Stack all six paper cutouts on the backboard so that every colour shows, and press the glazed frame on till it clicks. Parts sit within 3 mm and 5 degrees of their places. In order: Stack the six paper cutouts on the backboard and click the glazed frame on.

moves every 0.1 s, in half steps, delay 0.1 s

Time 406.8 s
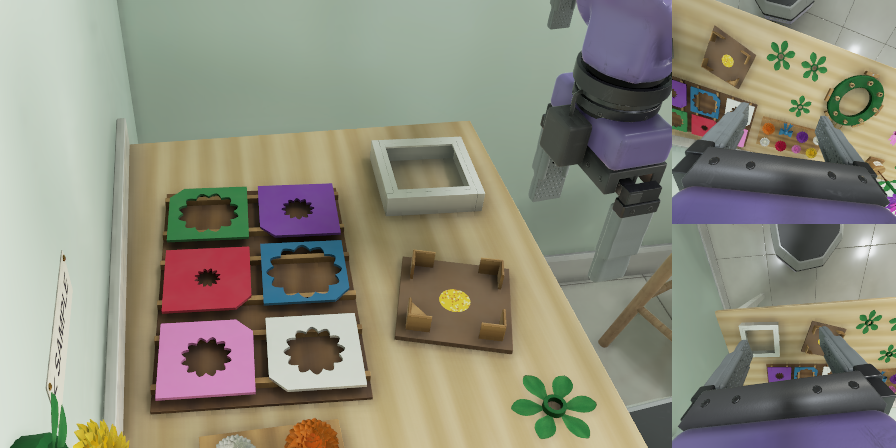C541 R577618473500600500528500404094e606582550 L552612379500600500528500404094e635560364

hold
B505500505
B518500519
L497502497 B534501537
R488504492 B546502551
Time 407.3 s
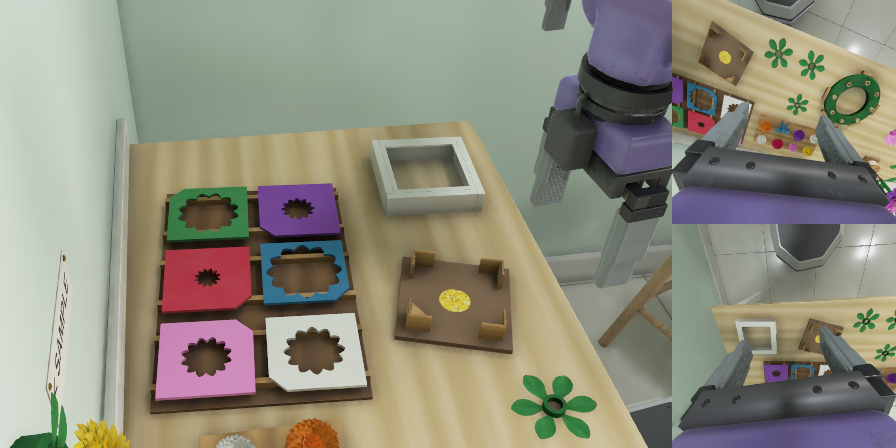C541 R573617469499600499532500405094e601582547 L552611374499600499532500405094e634560362

B551503557
L496504493 B549503554
B540502543
B526501526
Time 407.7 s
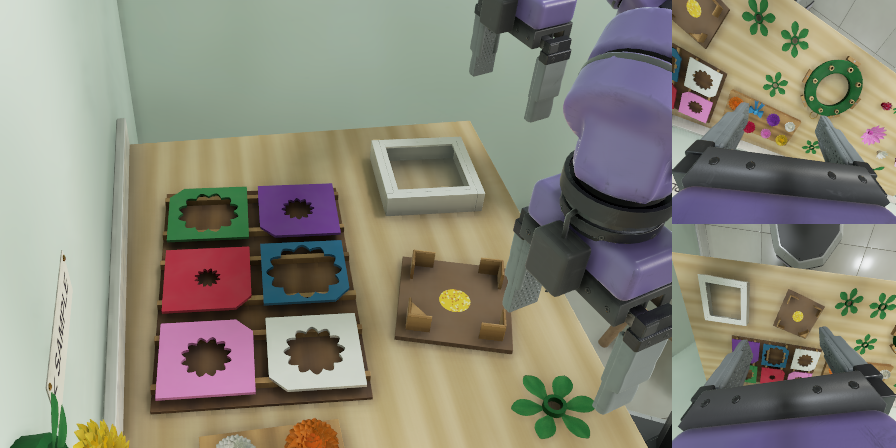C541 R548618442500600500547500412094e566582526 L543613344501600500547500412094e629560349

R509496508
R508496509 L505494512
hold
L501498502
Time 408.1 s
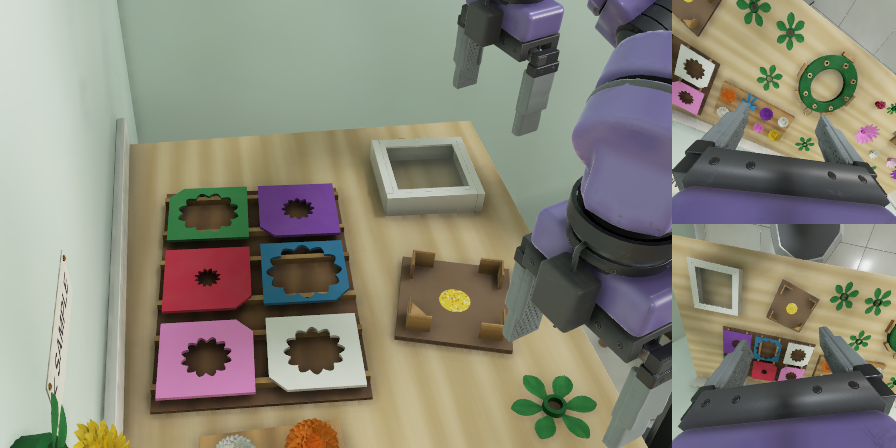C541 R546618438500600500549500413094e556582518 L543612340500600500549500413094e627560344

R497502497
hold
L500500500
hold
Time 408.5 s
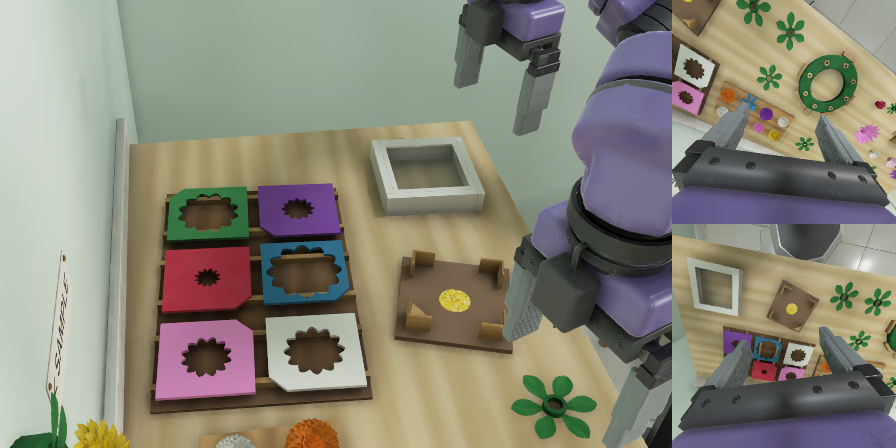C541 R545618437500600500549500413094e557582519 L543613340500600500549500413094e627560344

hold
hold
hold
R489508499502496499460
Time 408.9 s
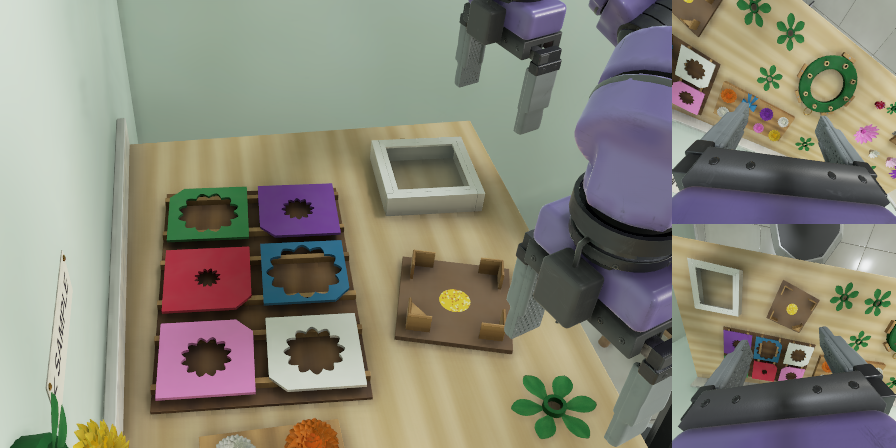C541 R546618438500600500549500413094e556582519 L543612340500600500549500413094e627560345

R476516499502488496460
R450534500505476493465
R423552499506464492500
R399568498509454490500
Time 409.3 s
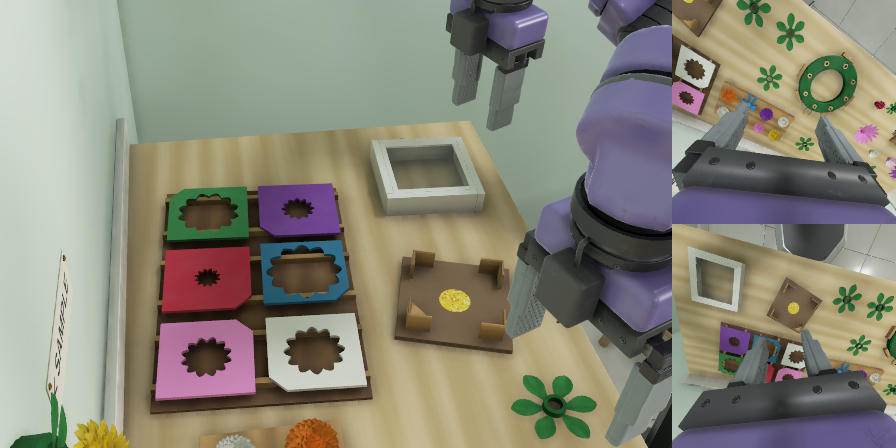C541 R541621438502600502557500418047e555583518 L543612340500600500549500413094e627560345

R384578498511446488500e452534454
R375584500513442487500e448536444
R373586501515442487500e448540437
R371588501516442492500
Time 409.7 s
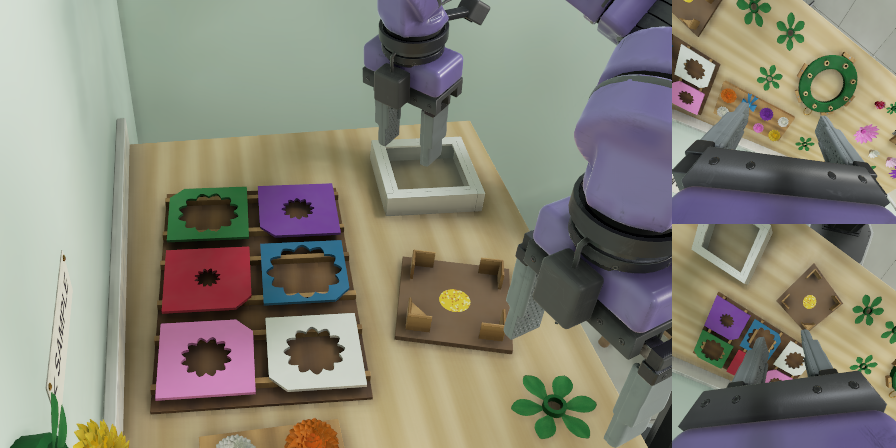C541 R521635437509599510579499439047e547588510 L543612340500600500549500413094e627560345

R371588501518440493500
R368586501517440496500
R368586501517440496500e460558414
R368588501519440497500e466570412
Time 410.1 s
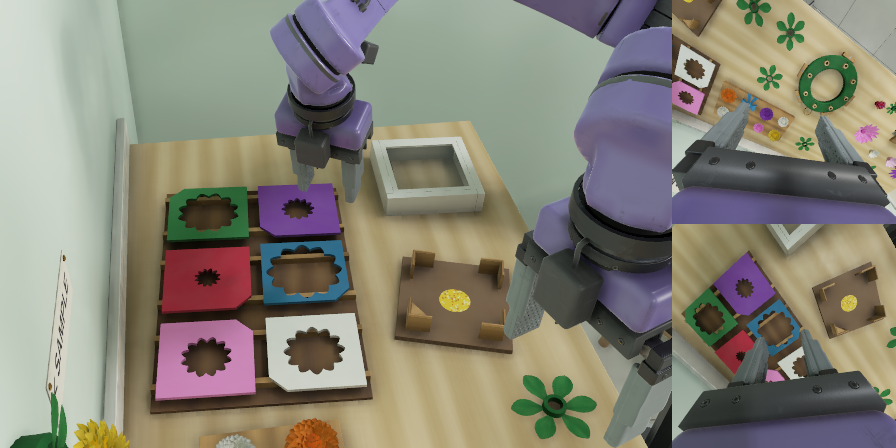C541 R499649437508597523595499470047e539595497 L543612340500600500549500413094e627560345

R372590500517442499500
R388592500516450500500
R409590500513460503500
R440574500508472504500
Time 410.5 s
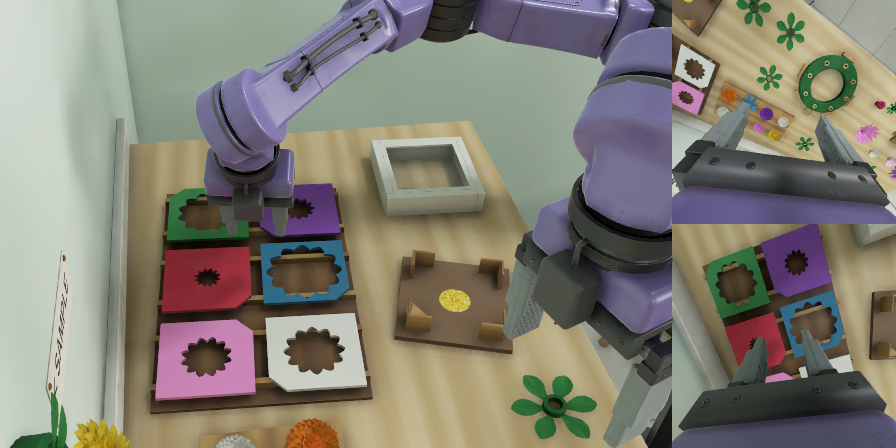C541 R478665437501594534600498501047e534607481 L543612340500600500549500413094e627560345

R466554500505484503500
R484530500
hold
R499504498500498503500
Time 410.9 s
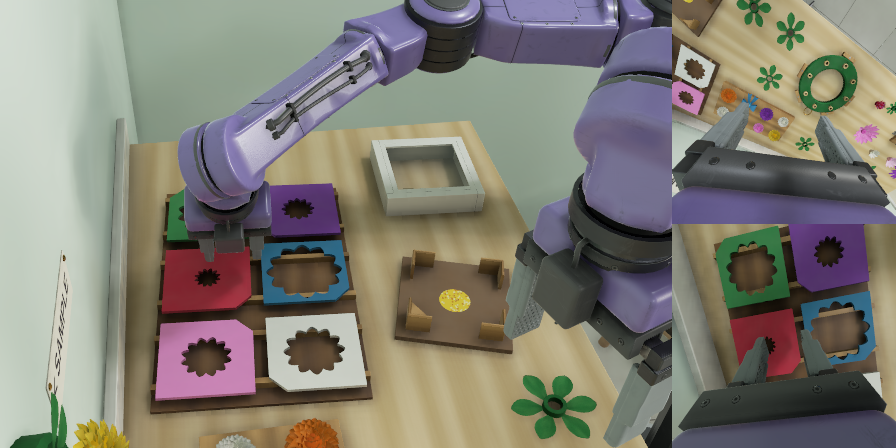C541 R472674437497593537599499510047e534613474 L543612340500600500549500413094e627560345

hold
R500498500
hold
R498504501
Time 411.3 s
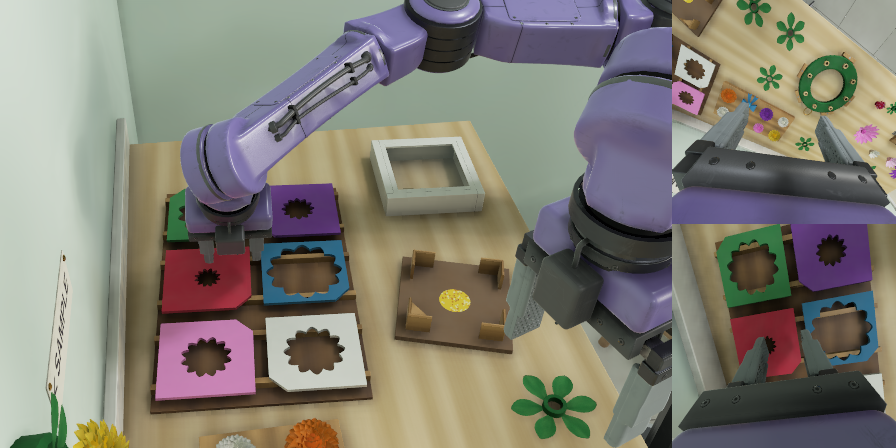C541 R472674436496593537599500511047e534613474 L543612340500600500549500413094e627560345

R500516503
R499526506
R499534506
R498534504
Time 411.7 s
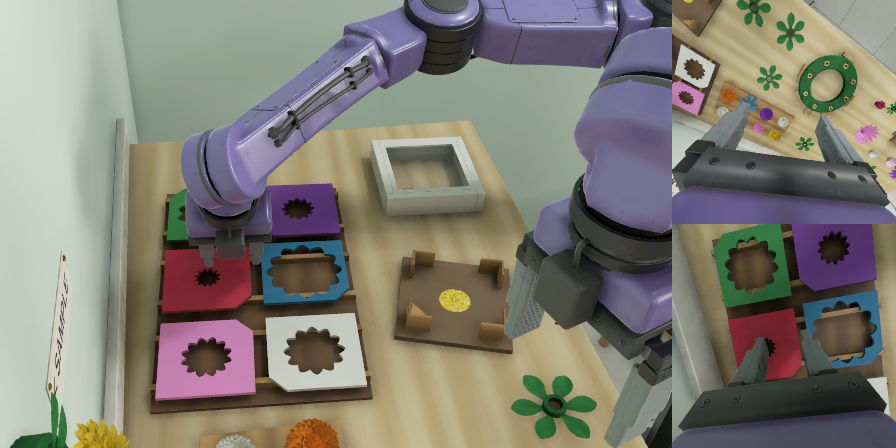C541 R472677437496593537599500511047e534614474 L543612340500600500549500413094e627560345

R500532503e500522497 Le502500499
R500524500
R502516499
hold
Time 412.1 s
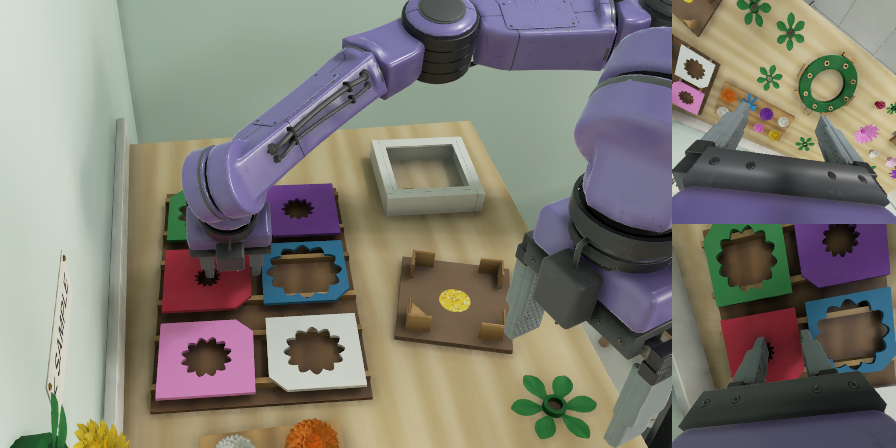C541 R471682438496593537599500511047e534617474 L543612340500600500549500413094e627560344

R500504500
hold
hold
R500500500500500500497
hold
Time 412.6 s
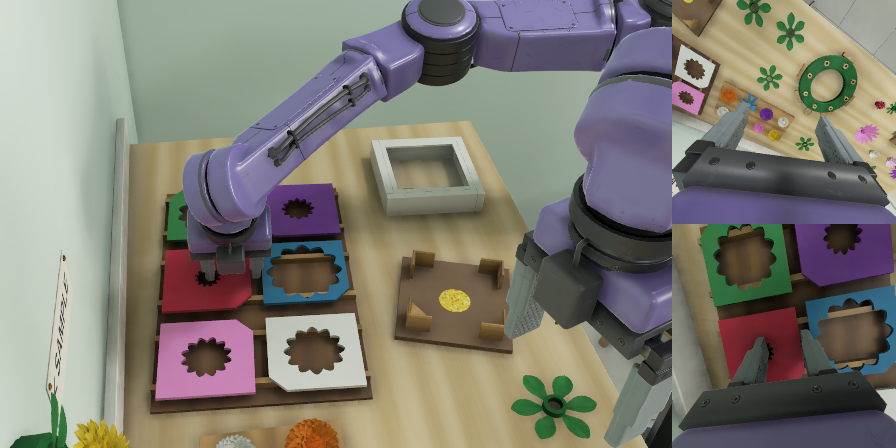C541 R471683438496593537599500511047e534618474 L543612340500600500549500413094e627560344

R502498499500500500497
hold
R500500500500500500497
hold
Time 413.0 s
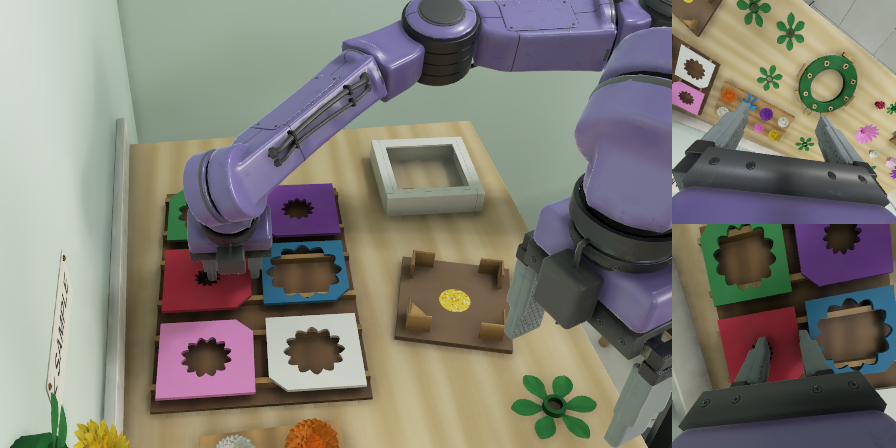C541 R472683437496593537599500511043e534618474 L543612340500600500549500413094e627560344

hold
hold
R500486500
R504470499500504500500
R525448495500518500500
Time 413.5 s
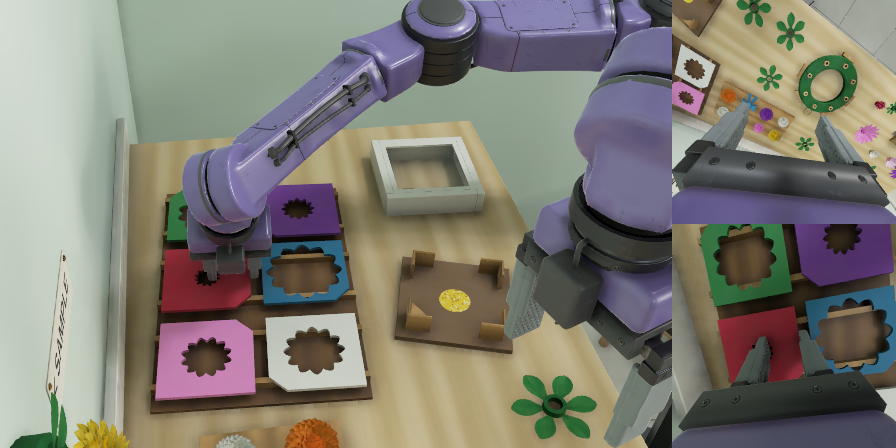C541 R472682437496593537599500511042e534618474 L543612340500600500549500413094e627560344

R552436491500536500500
R587440482500558500500
R613456476500578500500e504456533
R630478472502590499500
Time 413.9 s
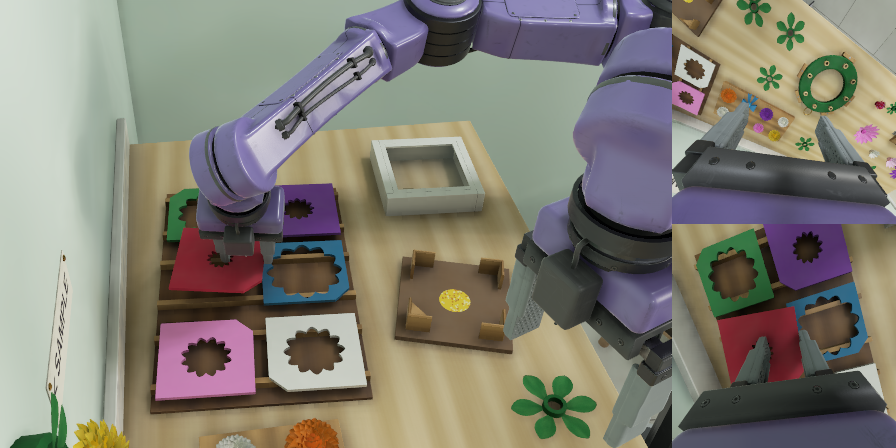C541 R479673436502593537600501494042e534611477 L543612340500600500549500413094e627560344

R636490470500596497500
R638498469500598497500
R638498466500598497500e510472546
R638500466500598497500
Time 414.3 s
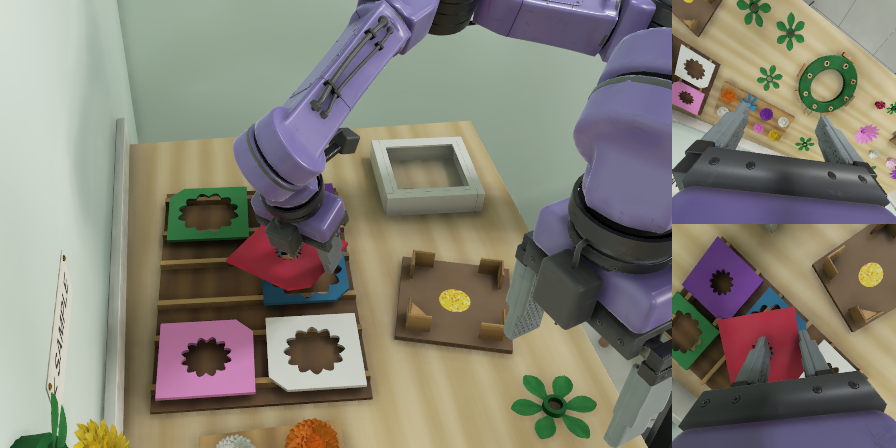C541 R501670431520593531583501444042e535604484 L543612340500600500549500413094e627561344

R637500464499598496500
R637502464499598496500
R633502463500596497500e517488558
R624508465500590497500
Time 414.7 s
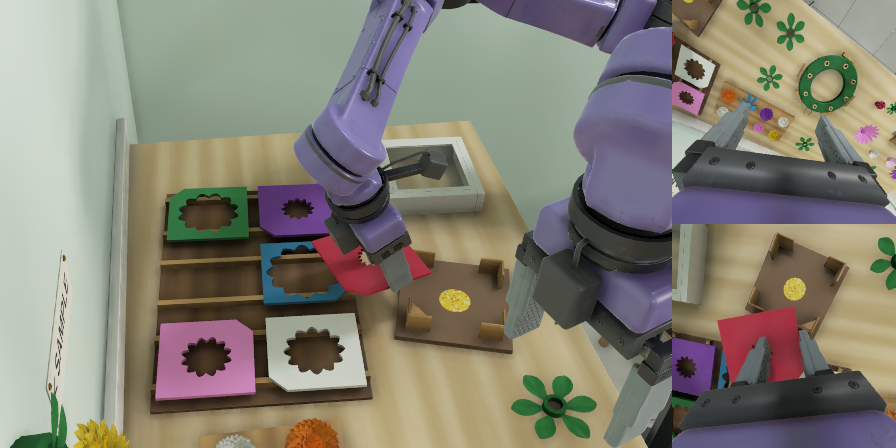C541 R521670426532593517545500411042e537600493 L543612340500600500549500413094e627560344

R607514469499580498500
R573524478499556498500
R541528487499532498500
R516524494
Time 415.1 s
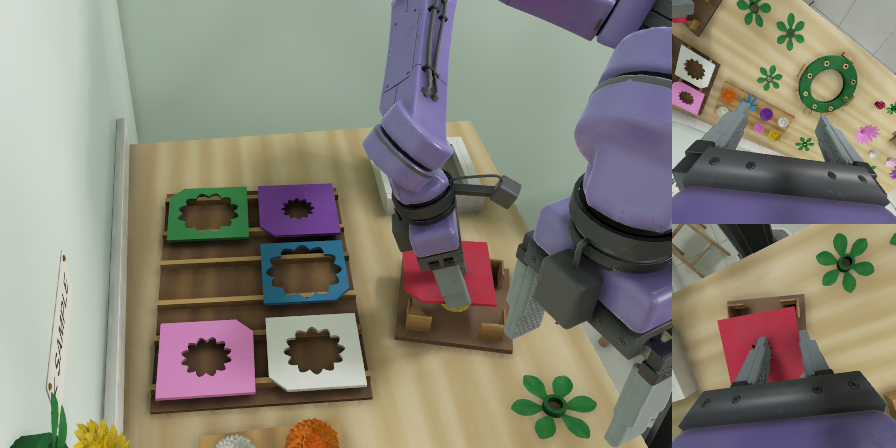C541 R542673420537593498493500400042e539599501 L543612340500600500549500413094e627560344

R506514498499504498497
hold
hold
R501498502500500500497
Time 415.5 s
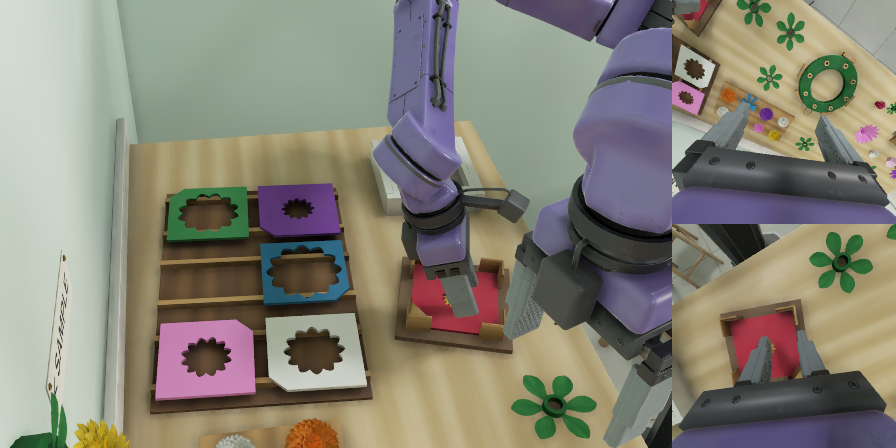C541 R544676420537593495487500401037e539600501 L543612340500600500549500413094e627560344

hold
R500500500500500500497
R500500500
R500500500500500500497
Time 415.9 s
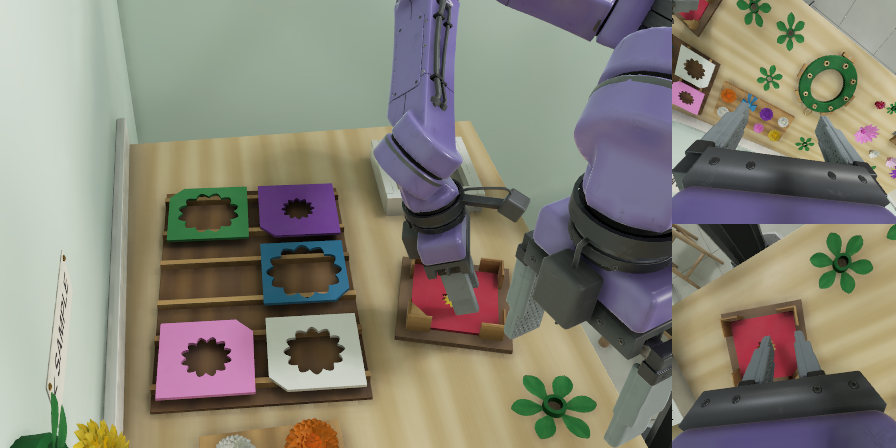C541 R544676420537593495487500401031e539600501 L543612340500600500549500413094e627560344

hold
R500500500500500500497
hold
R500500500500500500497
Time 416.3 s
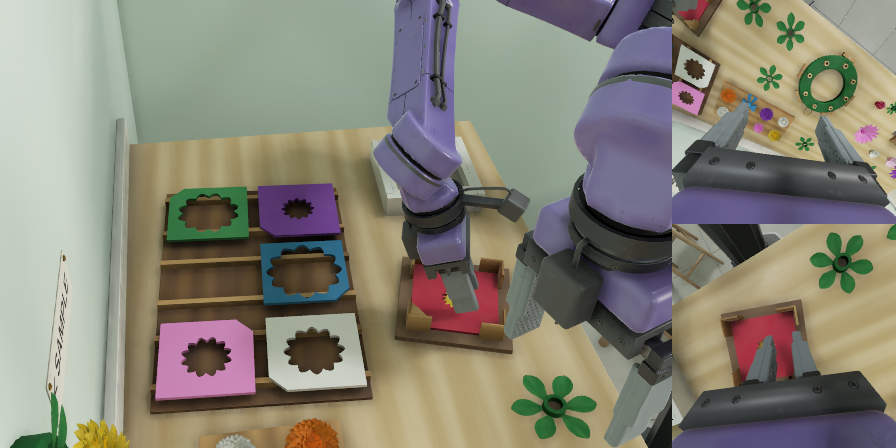C541 R544676420537593495487500401025e539600501 L543612340500600500549500413094e627560344

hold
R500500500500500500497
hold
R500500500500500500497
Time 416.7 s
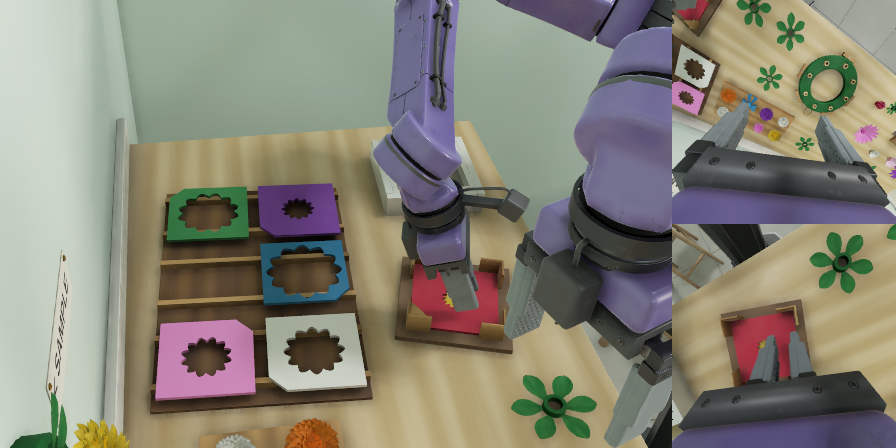C541 R544676420537593495487500401019e539600501 L543612340500600500549500413094e627560344

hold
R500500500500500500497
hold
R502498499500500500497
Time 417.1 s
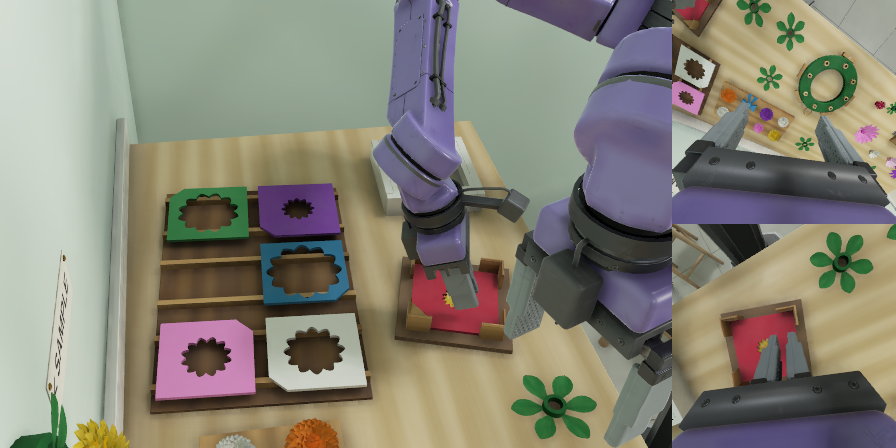C541 R544676420537593495487500401013e539600501 L543612340500600500549500413094e627560344

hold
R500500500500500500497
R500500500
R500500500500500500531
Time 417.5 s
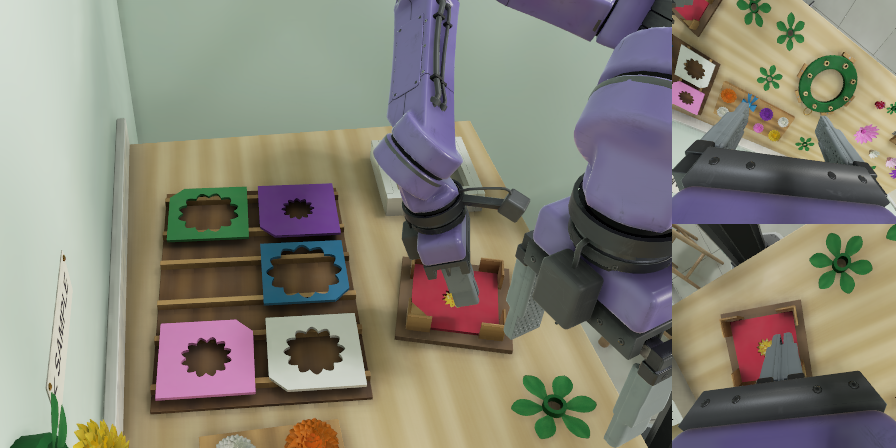C541 R544676420537593495487500401003e539600501 L543612340500600500549500413094e627560344

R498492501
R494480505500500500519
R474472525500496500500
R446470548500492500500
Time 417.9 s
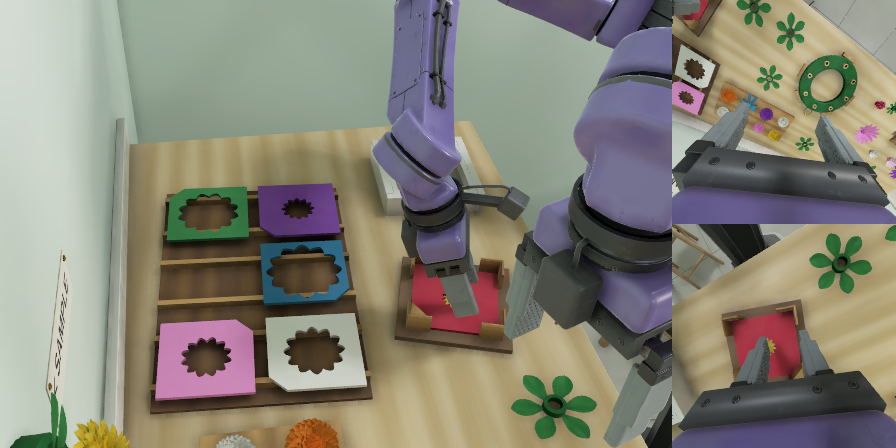C541 R544674420537593495487500401043e540599502 L543612340500600500549500413094e627560344

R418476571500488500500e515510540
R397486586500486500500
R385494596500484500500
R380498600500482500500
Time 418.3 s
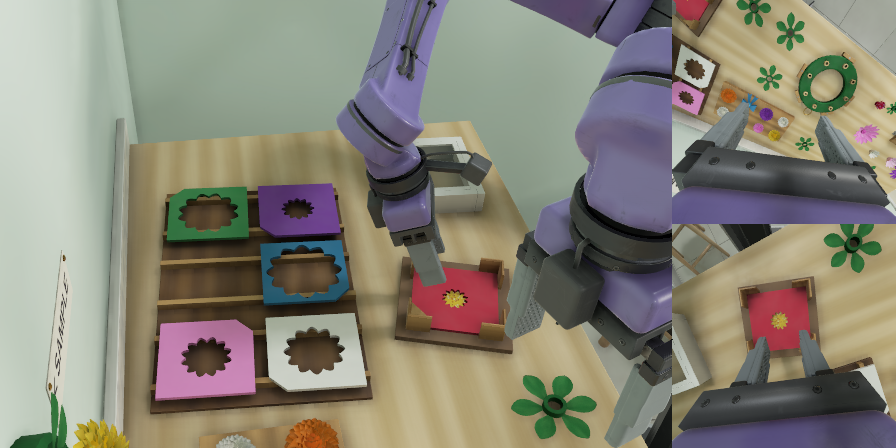C541 R532670430537593497493499400043e542600508 L543612340500600500549500413094e627560344

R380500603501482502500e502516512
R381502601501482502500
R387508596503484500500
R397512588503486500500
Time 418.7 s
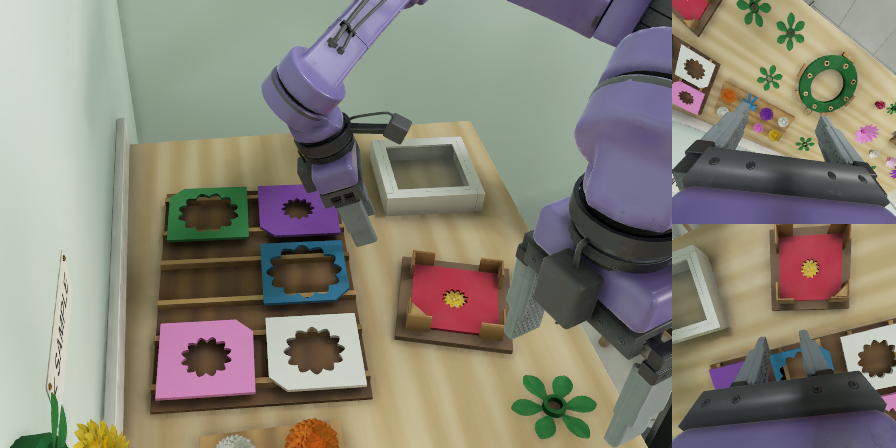C541 R511670447538593500503499400043e543602510 L543612340500600500549500413094e627560344

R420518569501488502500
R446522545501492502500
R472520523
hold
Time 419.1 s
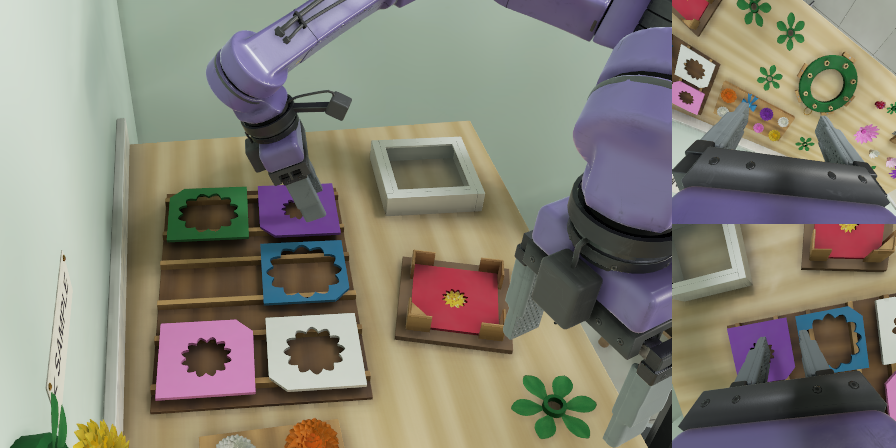C541 R496672459538593503510499401043e541604507 L543612340500600500549500413094e627560344

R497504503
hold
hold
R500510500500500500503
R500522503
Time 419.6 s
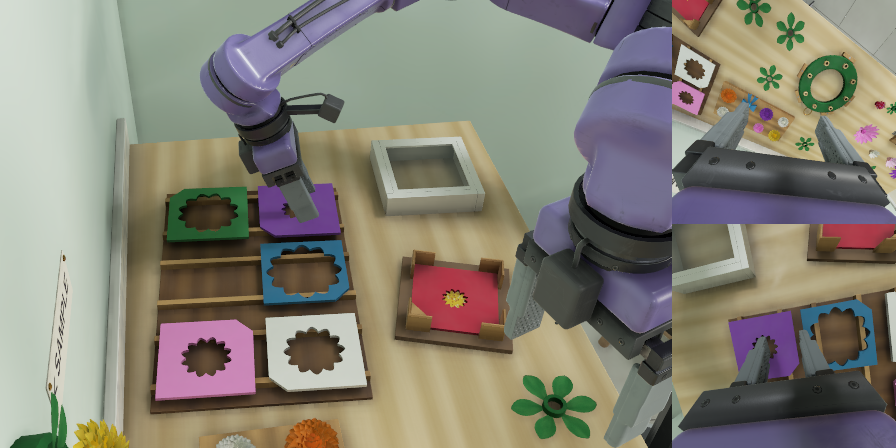C541 R495674460537593504511500401043e540604507 L543612340500600500549500413094e627560344

R500532503
R500536503e497520500
R500536503
R500530503
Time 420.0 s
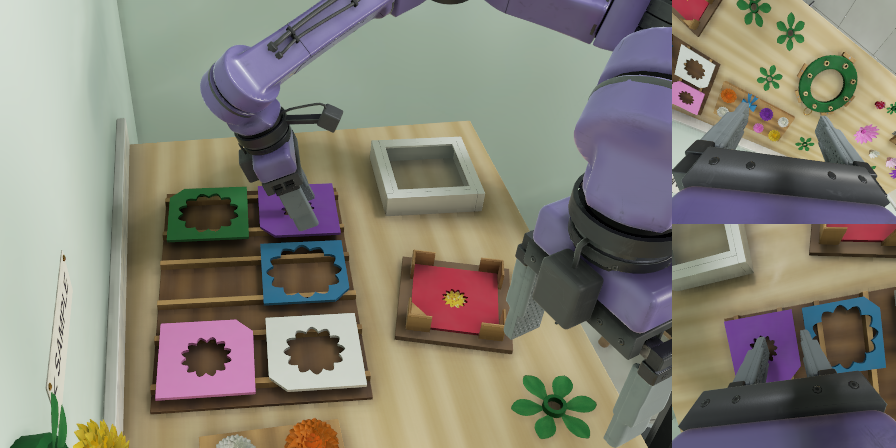C541 R495678461538593504511500401046e540606506 L543612340500600500549500413094e627560344

R500520500
R502512499
hold
hold
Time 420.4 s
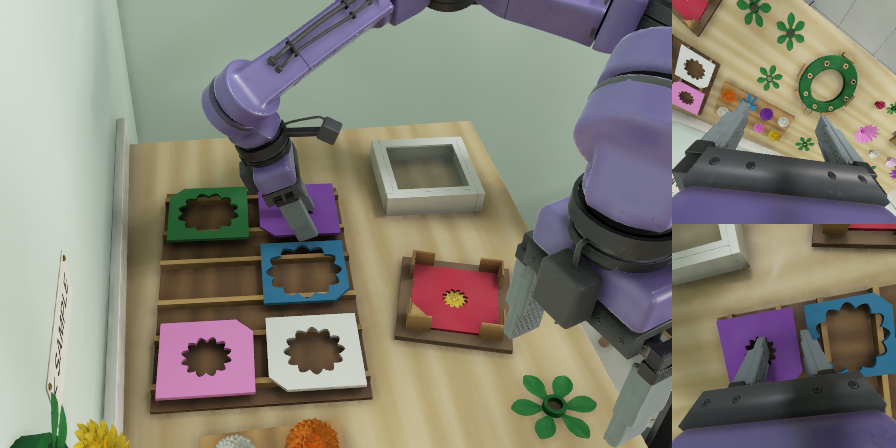C541 R495683461538593504511500401046e540608506 L543612340500600500549500413094e627560344

hold
R500500500500500500497
hold
hold
R500500500500500500497
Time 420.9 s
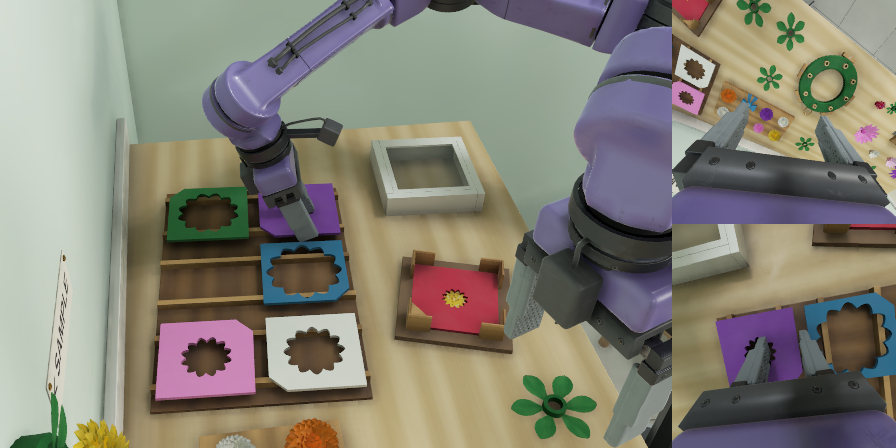C541 R495683461537593504511500401043e540608506 L543612340500600500549500413094e627560344

hold
R500500500500500500497
hold
R500498500500500500497
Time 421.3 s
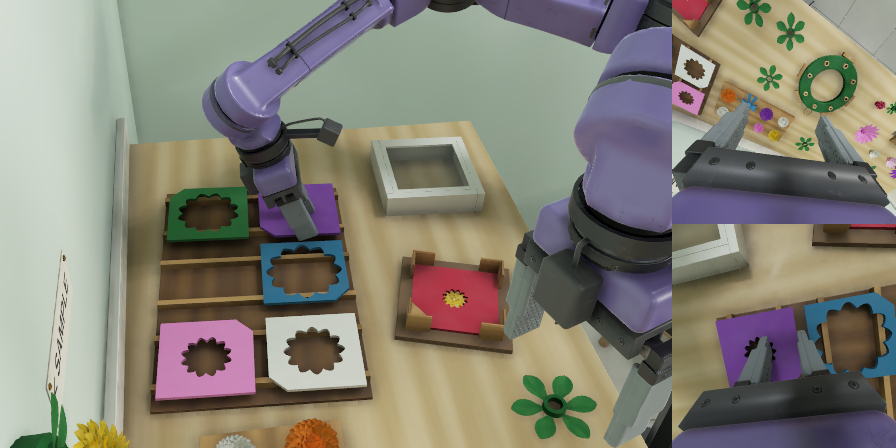C541 R495683461538593504511500401038e540608506 L543612340500600500549500413094e627560344

hold
hold
R500500500
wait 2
R500488500
R503474497
R515450487500502500500
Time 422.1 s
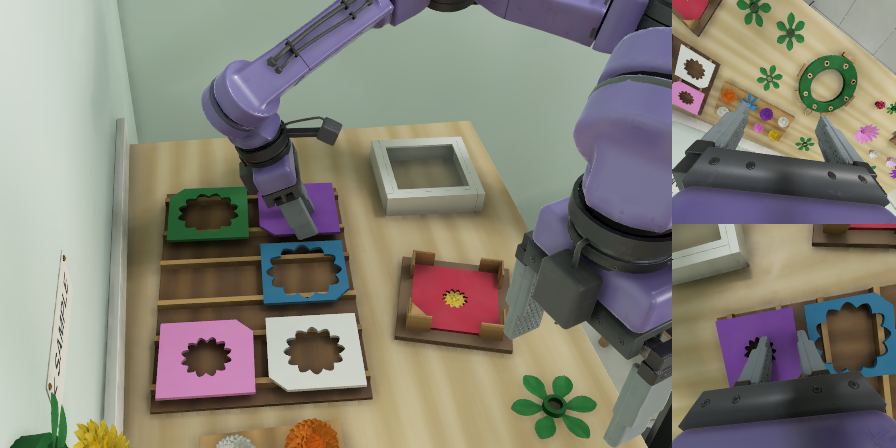C541 R495682461538593504511500401037e540608506 L543612340500600500549500413094e627560344

R532436473500504500500
R560438447500508500500
R588454427500512500500e514478520
R606474412500514500500e511488517
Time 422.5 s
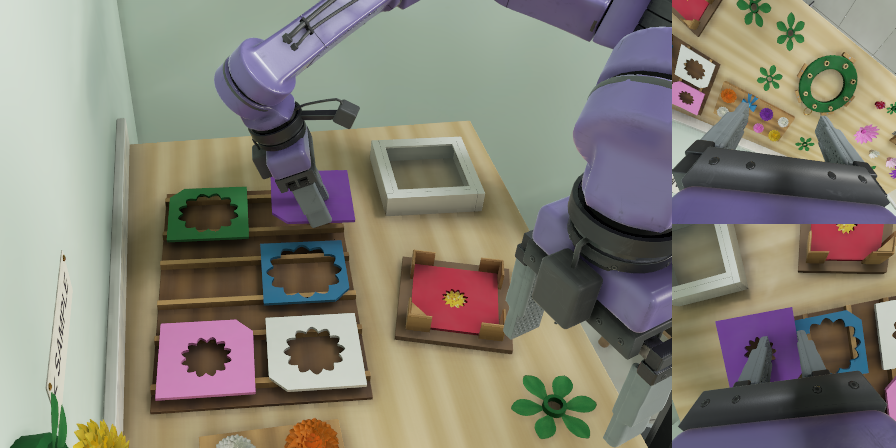C541 R501673455537593503508500400037e541604508 L543612340500600500549500413094e627560344

R611488405500516500500e505490506
R613496404499516498500e500490497
R614500403499516498500e494486484
R614502403499516498500e491488476
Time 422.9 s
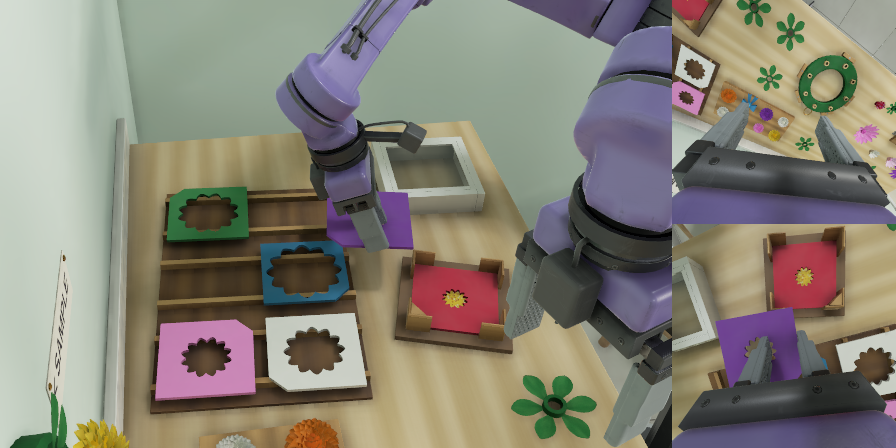C541 R520670440537593500499500400037e543601510 L543612340500600500549500413094e627560344

R613504404499516498500e487486466
R603510412499514498500e485492463
R589518426499512498500e484496459
R560526450
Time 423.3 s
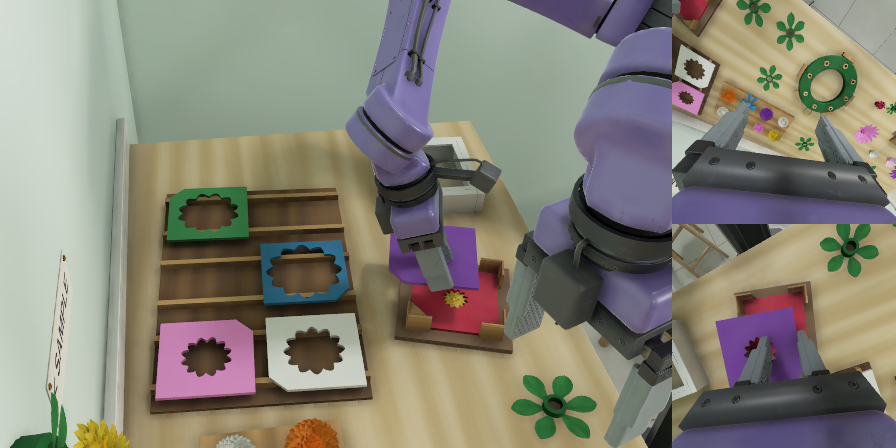C541 R539671424537593497490500400037e541599505 L543612340500600500549500413094e627560344

R532530473
R512522490
hold
hold
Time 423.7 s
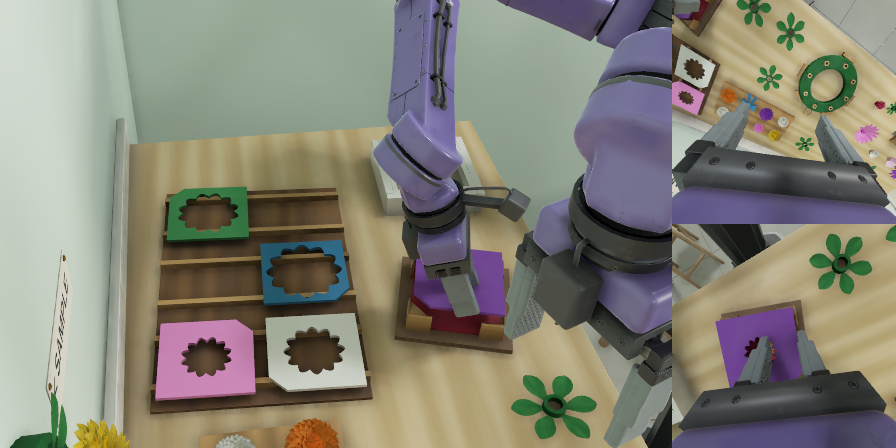C541 R544675420537593496488500401037e539599501 L543612340500600500549500413094e627560344

R500500500500502500500
hold
R500500500
hold
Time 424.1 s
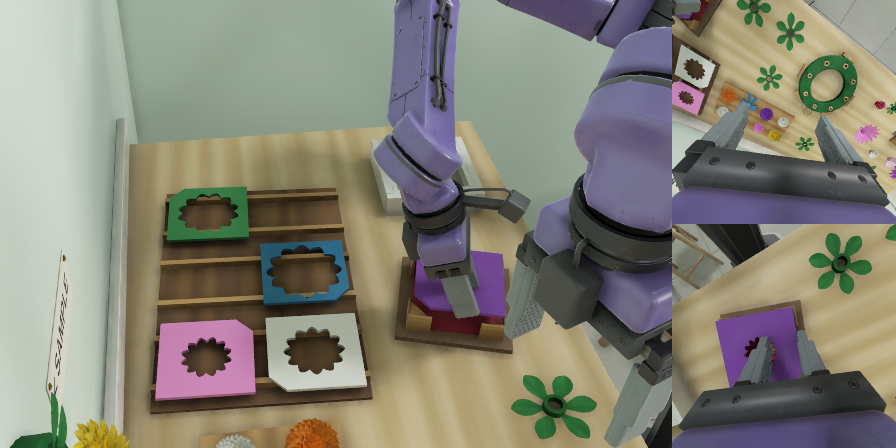C541 R545676420537593495487500401037e539600501 L543612340500600500549500413094e627560344

hold
R498502501
R498504501
R498508501
R500514500
R500520500
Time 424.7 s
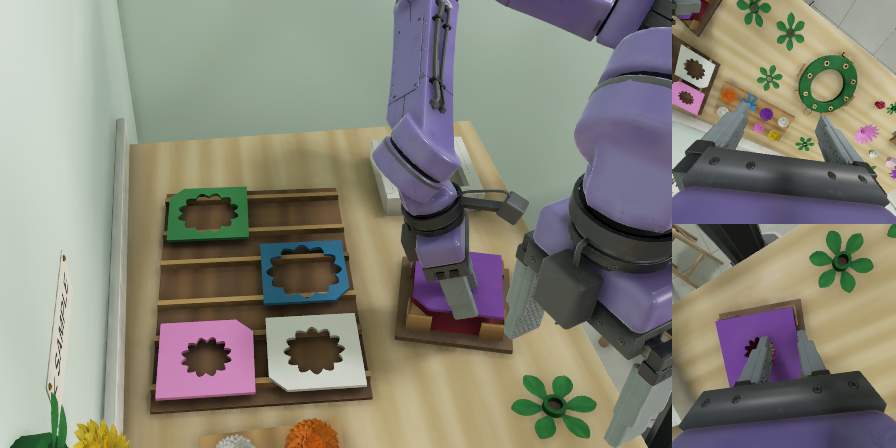C541 R544677420537593495487500401037e539600501 L543612340500600500549500413094e627560344

R500522500
R500524500
R500524500
R500524500
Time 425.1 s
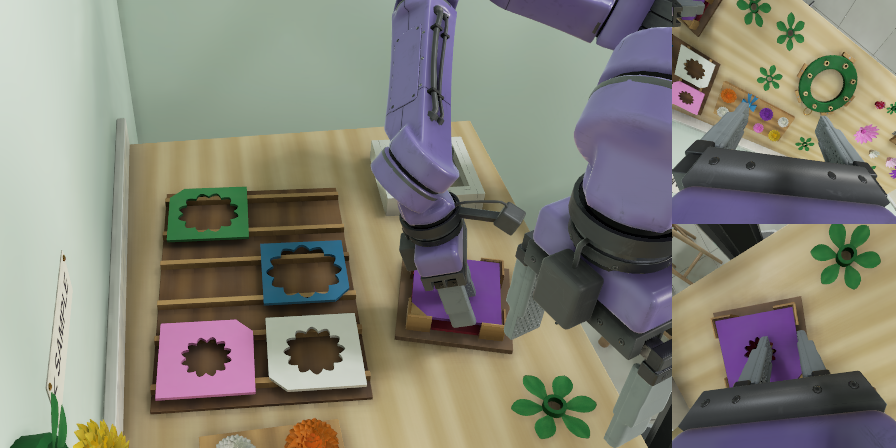C541 R544681420537593495487500401037e539601500 L543612340500600500549500413094e627560344

R500520500
hold
R500506500
hold
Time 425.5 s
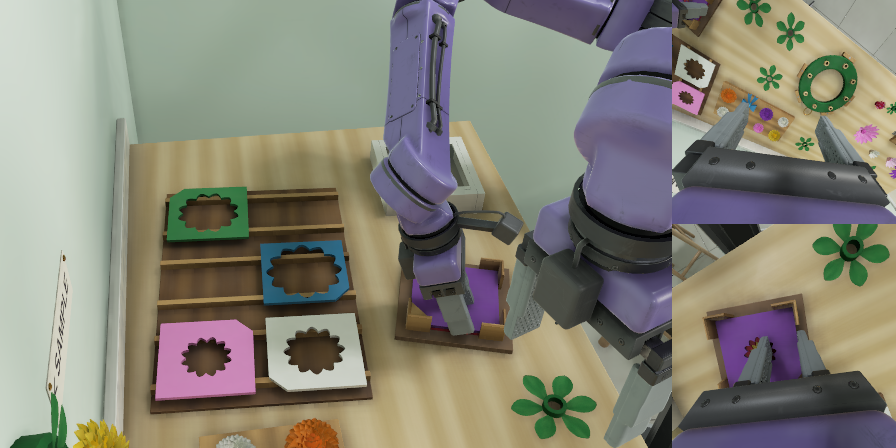C541 R544684420537593495487500401037e538602499 L543612340500600500549500413094e627560344

hold
R500500500500500500507
hold
hold
hold
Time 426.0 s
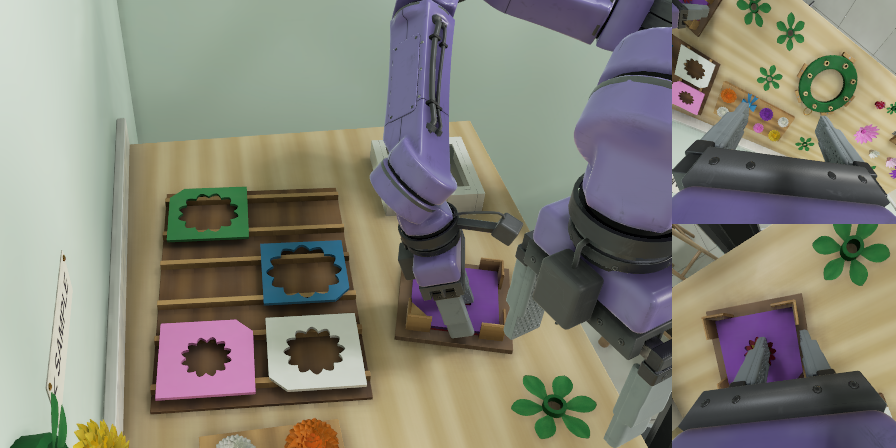C541 R544684420537593495487500401044e538602499 L543612340500600500549500413094e627560344

R502490499e501502504
R502476499500500500540e502500506
R500450500500500500540
R500424500500500500520
R500398500500500503500
